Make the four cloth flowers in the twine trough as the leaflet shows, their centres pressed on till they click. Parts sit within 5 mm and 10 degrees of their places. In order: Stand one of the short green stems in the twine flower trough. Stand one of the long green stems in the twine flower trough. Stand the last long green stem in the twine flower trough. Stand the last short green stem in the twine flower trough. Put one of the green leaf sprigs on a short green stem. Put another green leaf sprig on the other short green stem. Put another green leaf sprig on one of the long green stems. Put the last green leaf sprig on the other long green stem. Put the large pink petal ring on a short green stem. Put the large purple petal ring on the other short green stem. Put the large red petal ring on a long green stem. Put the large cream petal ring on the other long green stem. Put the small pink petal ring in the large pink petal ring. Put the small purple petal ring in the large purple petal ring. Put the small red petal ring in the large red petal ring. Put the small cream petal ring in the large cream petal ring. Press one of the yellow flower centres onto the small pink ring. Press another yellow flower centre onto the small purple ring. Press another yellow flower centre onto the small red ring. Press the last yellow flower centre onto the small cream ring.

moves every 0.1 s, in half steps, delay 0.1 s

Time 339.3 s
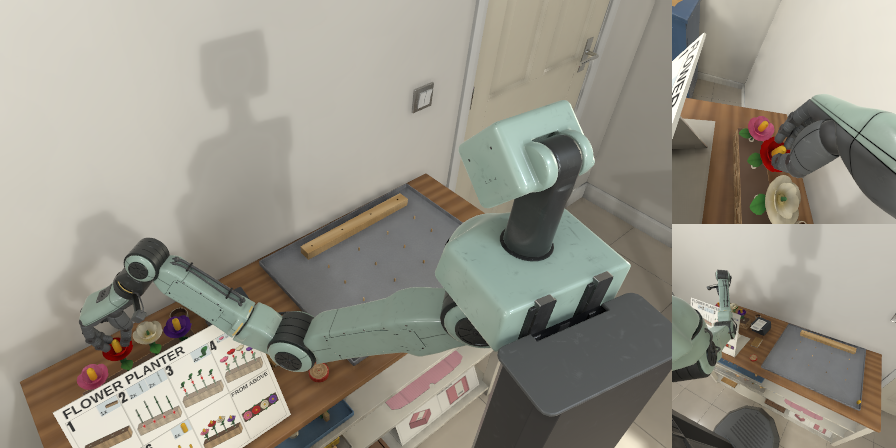C542 R374752429500600499400500492019t519537649i530575650m508575650r487548579e478732414

R502492501
hold
hold
hold
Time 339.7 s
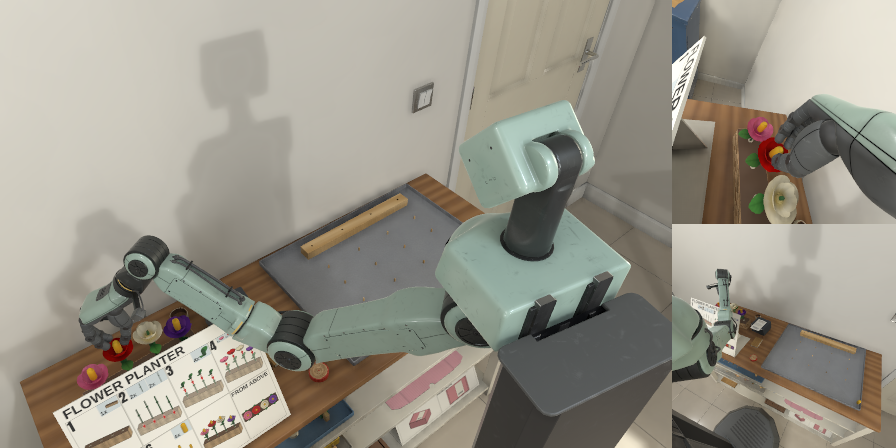C542 R374751429500600499400500492019t519537649i530575650m508575650r487548580e478732414

hold
R500486500i500501500
R502472501t500496500i500504500m500504500
R513452509500504500500
R532440520500508500500
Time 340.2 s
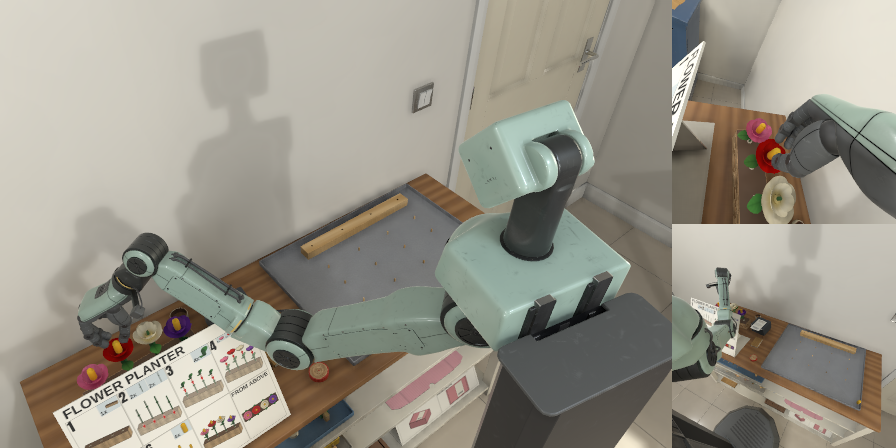C542 R374748429500600499400500492021t519536649i530576650m508576650r487548580e477731415

R565452540500512500500
R595476559501516498500
R609498568499520497500
R613510568499522497500
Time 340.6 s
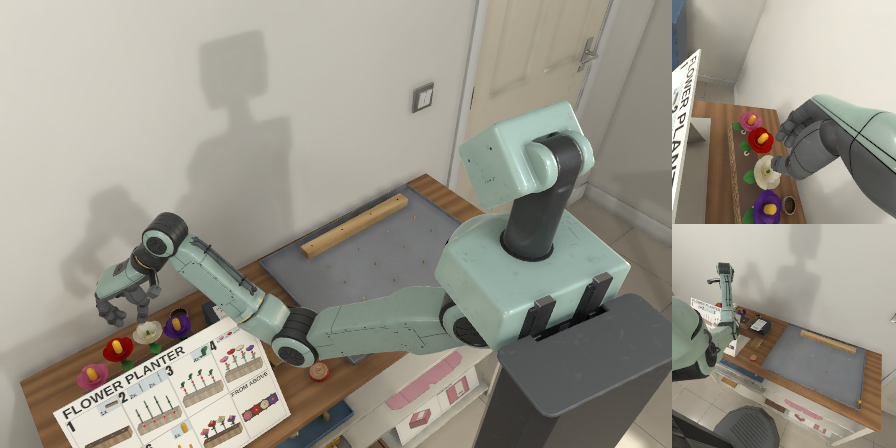C542 R390738439499600500400499503027t519533649i530579650m508579650r487548580e484738420

R613520568501526498500
R613524568501530498500
R612526566500532496500
R612526566500532496500
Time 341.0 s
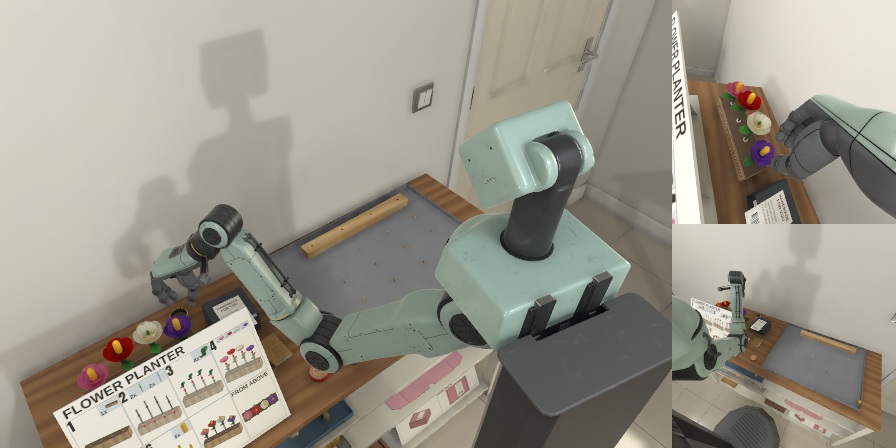C542 R412741452498600500402498521027t519533649i530579650m508579650r487548580e496747423

R614526567500534496500
R615526565501536498500
R614526562501538498500
R614524562502540496500
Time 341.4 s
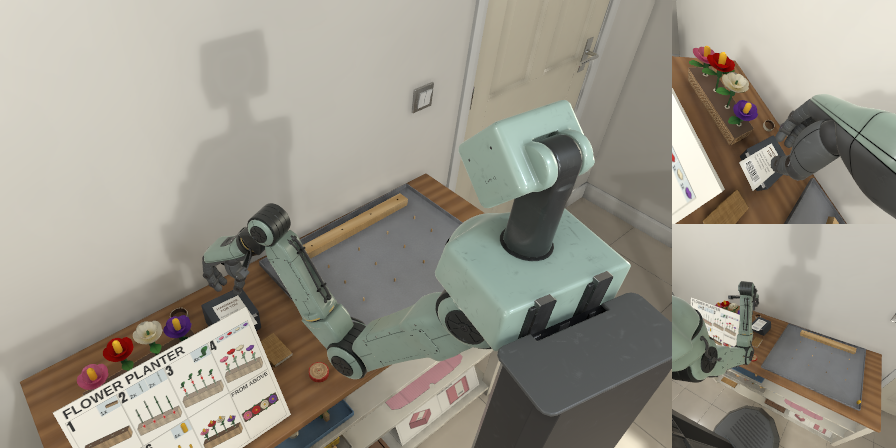C542 R436747466499600500411499545027t519533649i530579650m508579650r487548580e510756425

R614524562502542496500
R615524561501544498500
R618524560501544498500
R619522558502544496500
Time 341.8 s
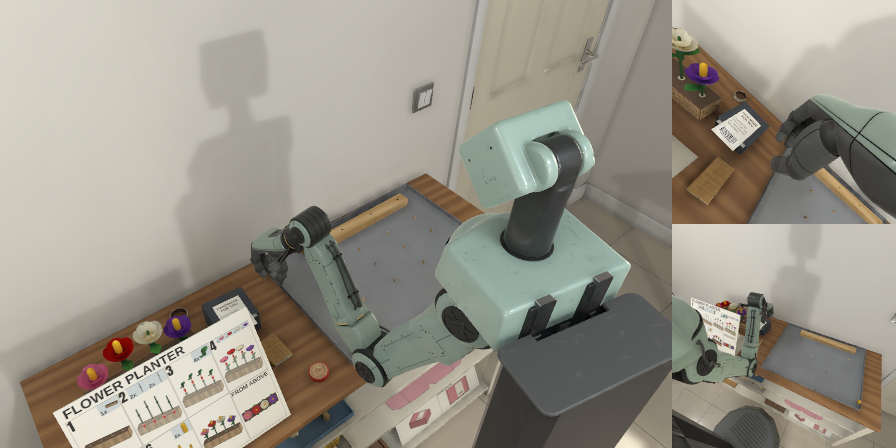C542 R461752479499600501429498570027t519533649i530579650m508579650r487548580e524763424

R620522556502544496500
R619522554501544498500
R619522553501546498500
R620522552502546496500
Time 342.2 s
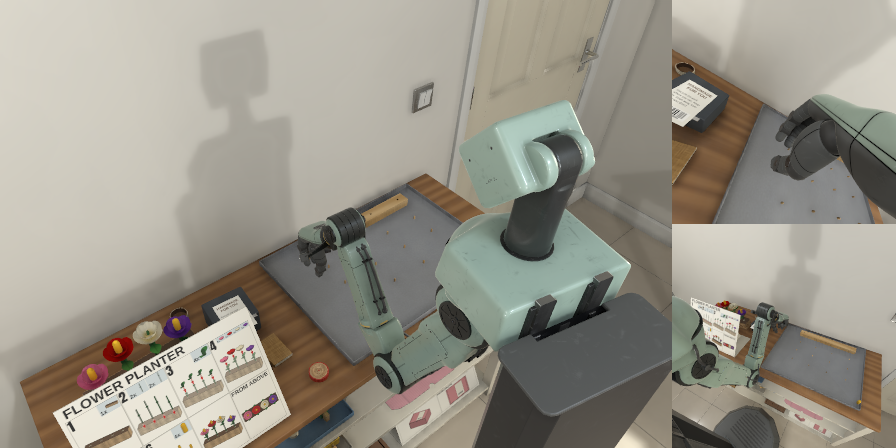C542 R487756491499600502456498590027t519533649i530579650m508579650r487548580e535767422

R621524550502546496500
R622522548502546496500
R623524546501544498500
R624524545503544499500
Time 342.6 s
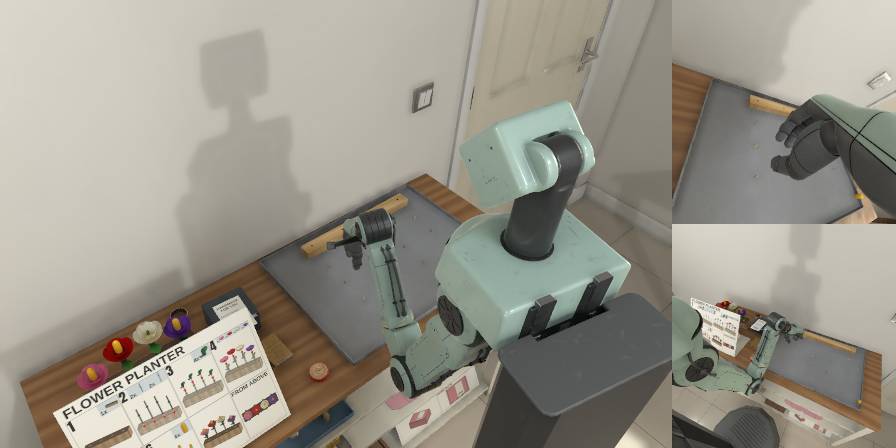C542 R516761503500600502492498600027t519533649i530579650m508579650r487548580e546769420

R625524543502544496500
R624524540502542496500
R624526540504540497500
R625526539502540496500
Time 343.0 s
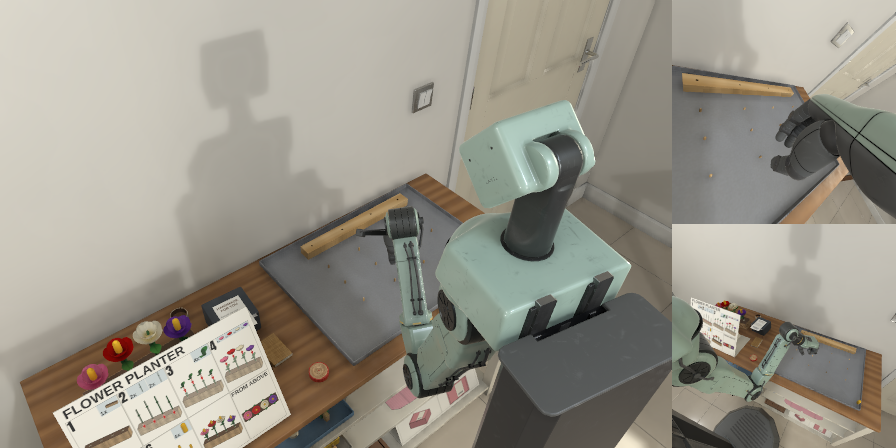C542 R543766513501600503524497597027t519533649i530579650m508579650r487548580e552770420

R625526539501538498500
R626526541503536499500
R626526541502534496500
R623524542502532496500
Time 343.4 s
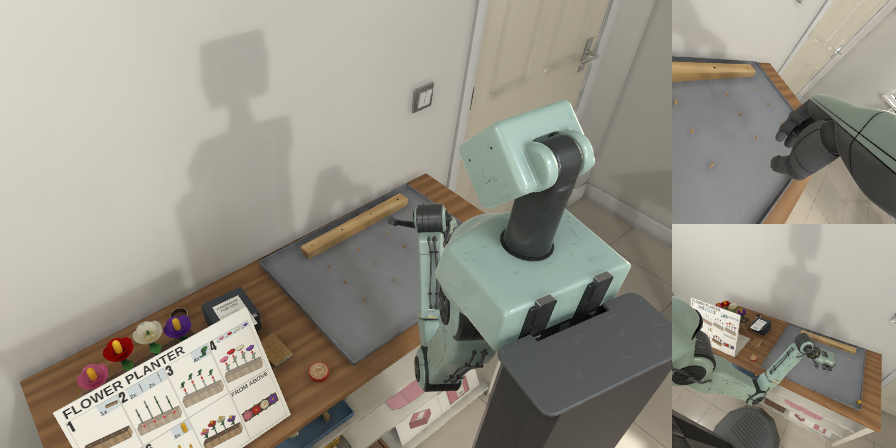C542 R570772521502600503549497587027t519533649i530579650m508579650r487548580e558769425

R621524546501530498500
R622524548501528498500
R620522552504524497500
R616518554504522497500
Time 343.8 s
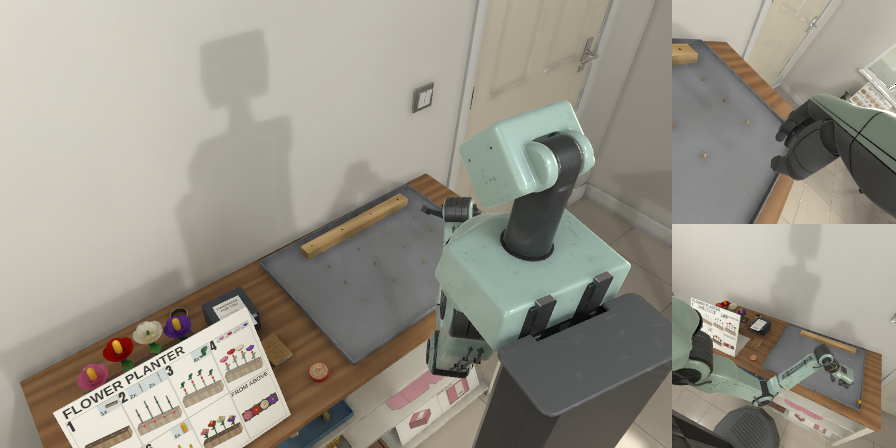C542 R596777532502600502567497574027t519533649i530579650m508579650r487548580e566765434

R600514550502518496500
R581512544502512496500
R556510531501508498500
R533504518
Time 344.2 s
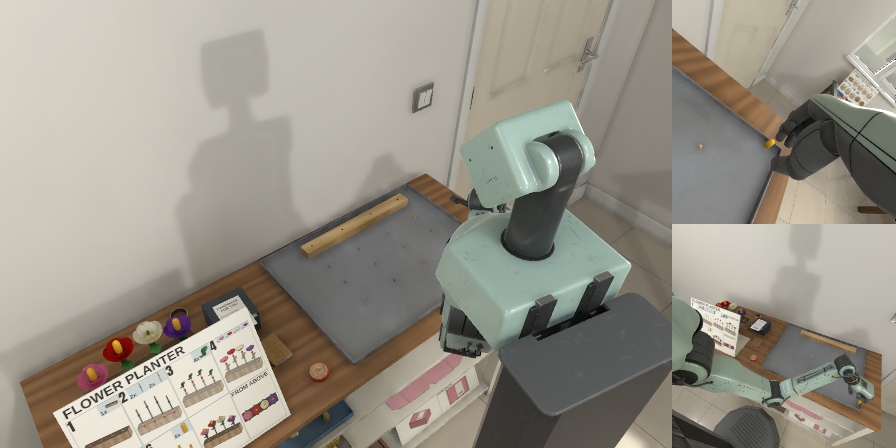C542 R615780541503600502574496567027t519533649i530579650m508579650r487548580e572760441

R515502510
hold
R500500500
hold
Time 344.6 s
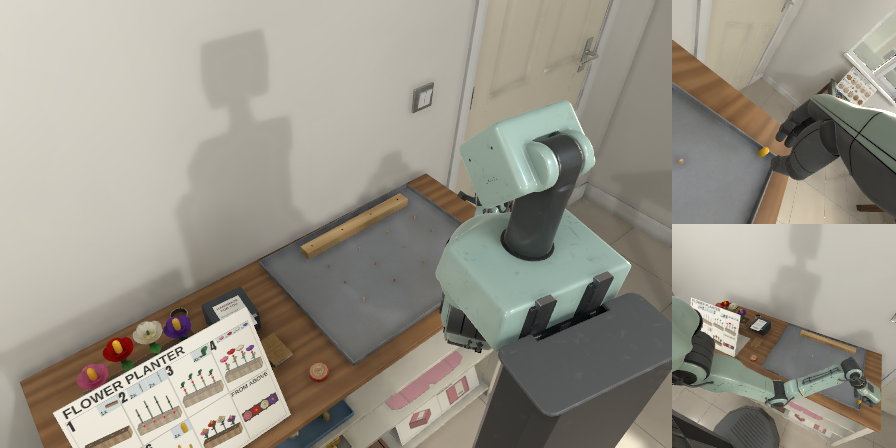C542 R619780544503600502575496566027t519533649i530579650m508579650r487548580e574758443

hold
R501508503
R502518508503500499500
R505534516
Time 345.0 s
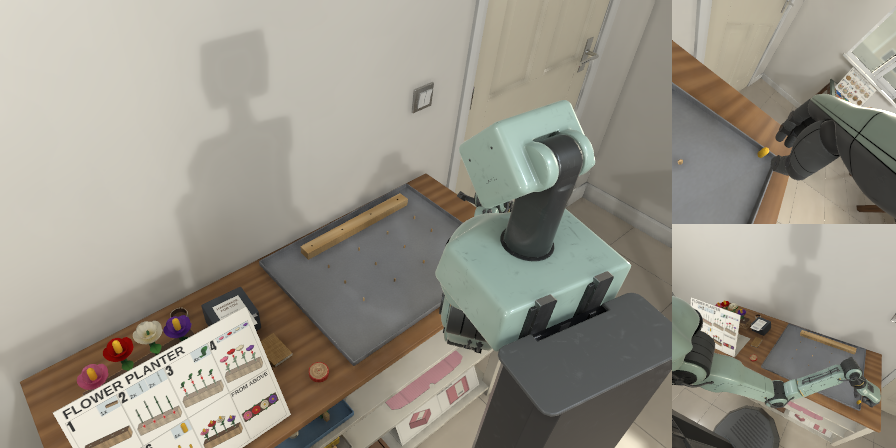C542 R619781544504600503575495566027t519533649i530579650m508579650r487548580e574758443

R507546520
R506548515
R502542505
R500532500
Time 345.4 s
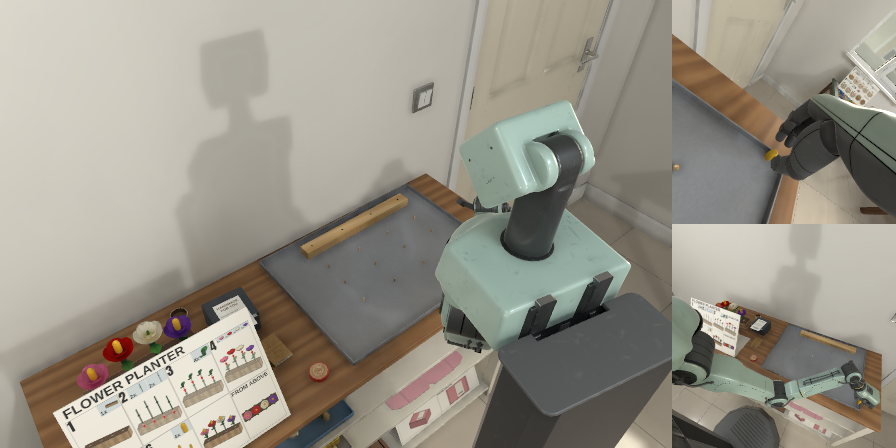C542 R621791548504600503575495566027t519533649i530579650m508579650r487548580e574758443

R498522499
R500512500
R500504500
hold
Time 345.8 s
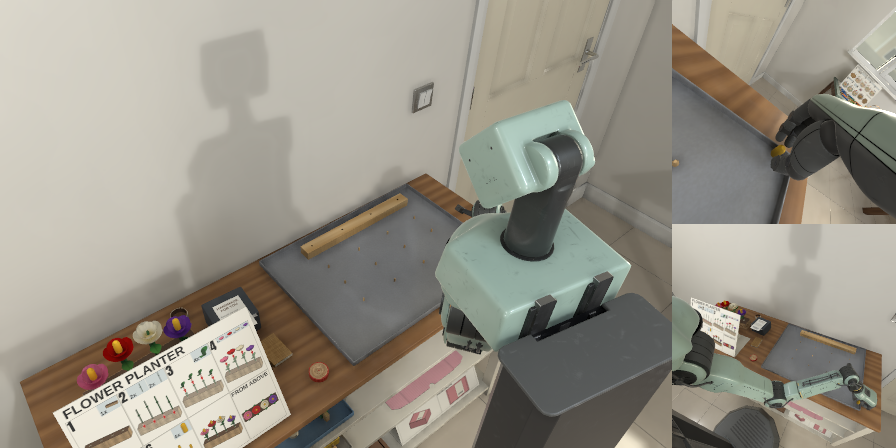C542 R620795548504600504575495566027t519533649i530579650m508579650r487548580e574759442

hold
Rt500504500i500497500m500498500
Rt500508500i500494500m500494500
Ri500494500
Rt500506500i500493500m500494500
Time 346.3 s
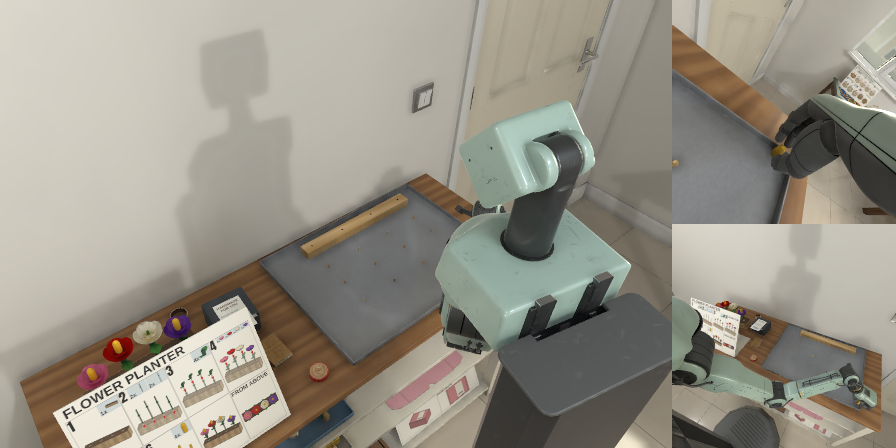C542 R621795548504600504575494565021t519537649i530576650m508577650r487548580e573759442

Rt500506500i500494500m500494500
Rt500506500i500493500m500494500
Rt500501499i500498499m500494499
Rt501505498i500497499m500498499r500500499
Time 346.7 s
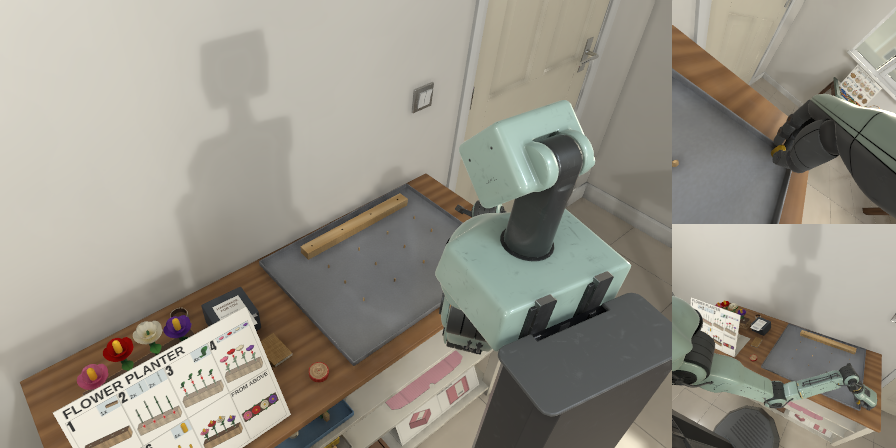C542 R621795548504600504575494565008t519542650i531569651m508570651r487548580e574759442

Rt501507498r500500497
Rr500500496
Ri499497499r500500496
Rr500501497
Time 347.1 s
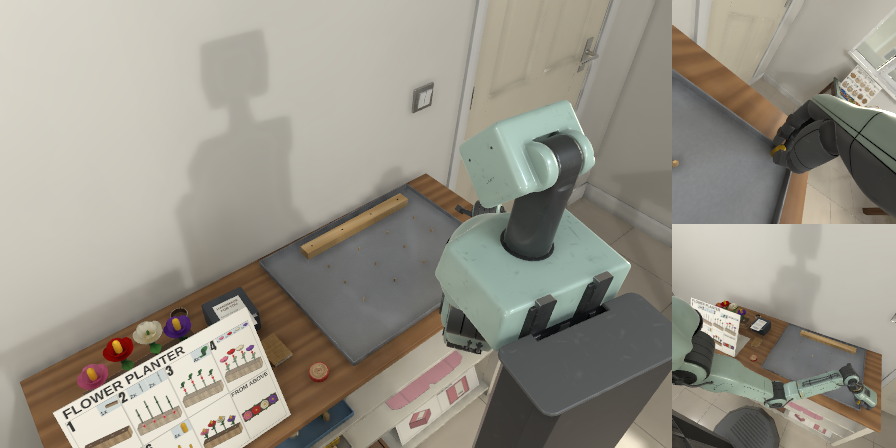C542 R620795548504600504575494565007t520543649i531569651m509570650r487548577e573759442

R500498500
R500492500
R500482500
R500466500
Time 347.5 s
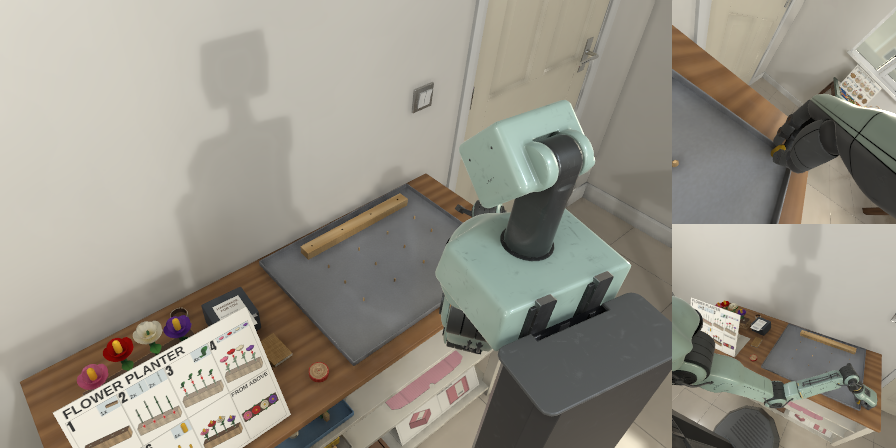C542 R621794548504600504575494565007t520543649i531569651m509570650r487549574e574759442

R500456500
R500462500
R500476500
R500488500
